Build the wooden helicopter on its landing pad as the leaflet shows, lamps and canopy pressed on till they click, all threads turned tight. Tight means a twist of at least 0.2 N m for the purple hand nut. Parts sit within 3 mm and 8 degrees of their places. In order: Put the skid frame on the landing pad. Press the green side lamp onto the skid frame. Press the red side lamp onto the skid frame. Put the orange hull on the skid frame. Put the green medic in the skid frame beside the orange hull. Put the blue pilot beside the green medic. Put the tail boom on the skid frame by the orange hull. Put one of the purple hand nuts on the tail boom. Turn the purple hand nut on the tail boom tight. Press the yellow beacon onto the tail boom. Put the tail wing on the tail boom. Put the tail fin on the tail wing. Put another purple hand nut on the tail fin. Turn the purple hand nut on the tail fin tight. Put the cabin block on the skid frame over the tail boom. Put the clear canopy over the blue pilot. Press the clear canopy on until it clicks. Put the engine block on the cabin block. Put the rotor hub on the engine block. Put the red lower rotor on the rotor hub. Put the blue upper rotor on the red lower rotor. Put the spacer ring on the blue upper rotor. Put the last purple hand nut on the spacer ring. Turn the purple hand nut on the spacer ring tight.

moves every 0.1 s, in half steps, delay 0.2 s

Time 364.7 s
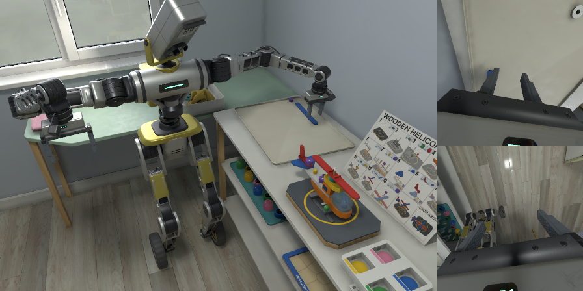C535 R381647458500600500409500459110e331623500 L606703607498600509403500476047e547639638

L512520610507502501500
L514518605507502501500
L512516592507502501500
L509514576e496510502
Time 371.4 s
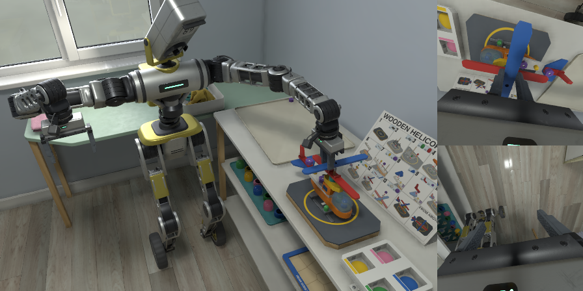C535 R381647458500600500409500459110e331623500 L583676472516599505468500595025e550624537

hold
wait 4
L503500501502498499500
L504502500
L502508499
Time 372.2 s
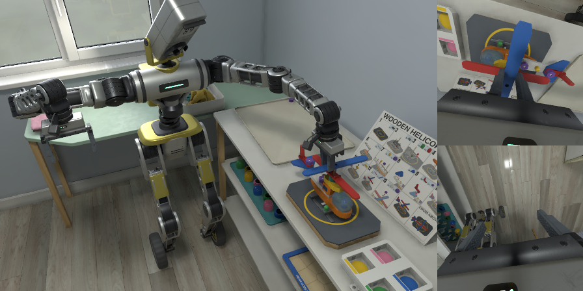C535 R381647458500600500409500459110e331623500 L583677472516599505467500595025e550625536

L500510500
L500512500
L500512500
L500512500
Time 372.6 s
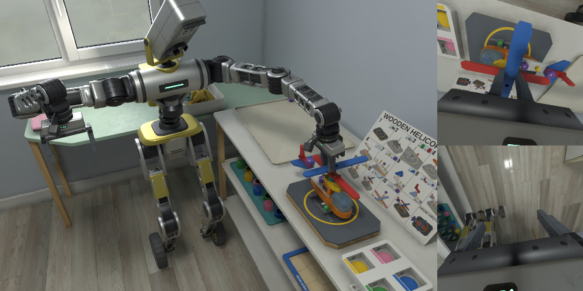C535 R381647458500600500409500459110e331623500 L584678472517598506467500594025e549625536

L500512500
L500510500
L500508500
L500504500
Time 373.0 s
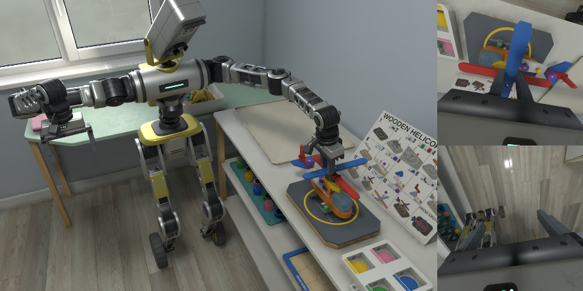C535 R381647458500600500409500459110e331623500 L584681472517598506467500594025e549627536

L500504500
L500506500
L500510500
L500514500
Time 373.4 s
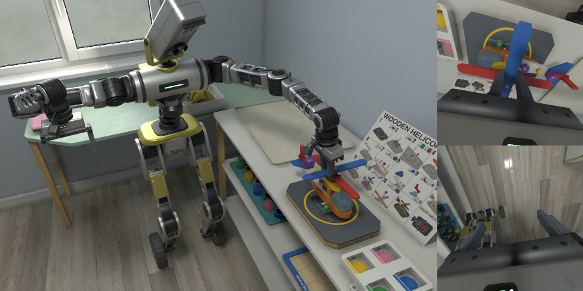C535 R381647458500600500409500459110e331623500 L584682472517598506467500594025e549627536

L500500500
hold
hold
L500500500
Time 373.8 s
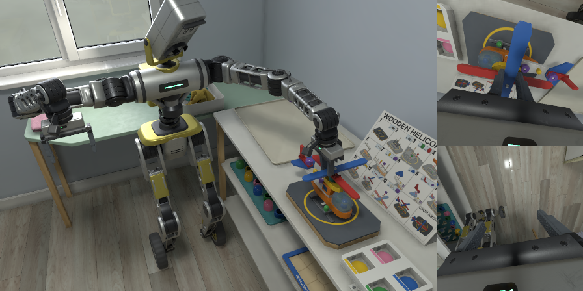C535 R381647458500600500409500459110e331623500 L584682472517598506467500594025e549627536

hold
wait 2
L497500499
L496500500
L497500499
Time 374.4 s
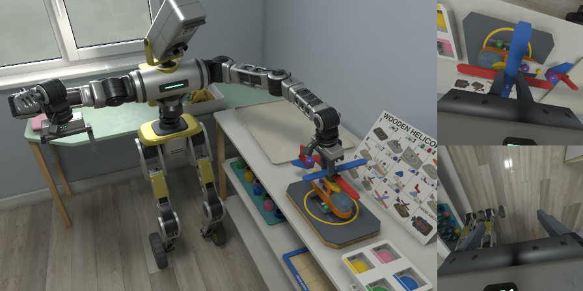C535 R381647458500600500409500459110e331623500 L584682472517598506467500594025e549627536

L501500497
hold
L503500496
L504500498
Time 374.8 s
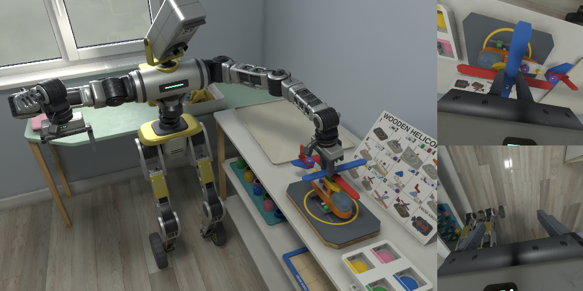C535 R381647458500600500409500459110e331623500 L584682472516598506466500594025e549627535

L503502501
L504502503
L502502504
L499502503
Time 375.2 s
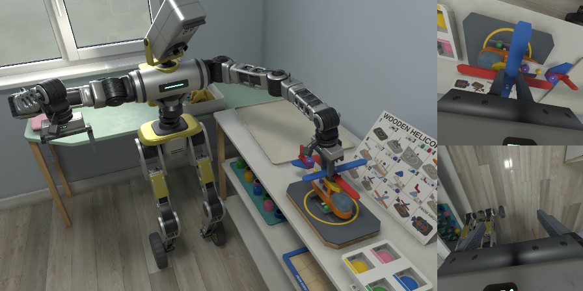C535 R381647458500600500409500459110e331623500 L584682471517598506467500594025e549628535

hold
L497500499
L499502498
L499506498
